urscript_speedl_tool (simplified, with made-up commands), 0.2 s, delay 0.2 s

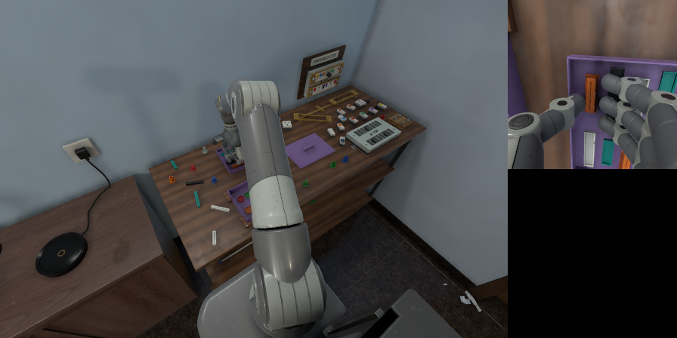R -80 794 734, 8 99 -13, -49 15 86, 17, tips 0 -21 175, 30 19 178, 0 19 178, -30 19 178. Base. Camera 843, 0 76 64, 100 0 0

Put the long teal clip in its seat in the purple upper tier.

speedl(in_tool([0.119, -0.042, -0.067, -0.09, -0.12, -0.72]), a=5)
rq_move(220)
set_thumb([0.000, -0.008, 0.000])
set_index([0.000, 0.005, 0.000])
set_middle([0.000, 0.005, 0.000])
set_ring([0.000, 0.005, 0.000])
set_base([0.000, 0.000, 0.00])
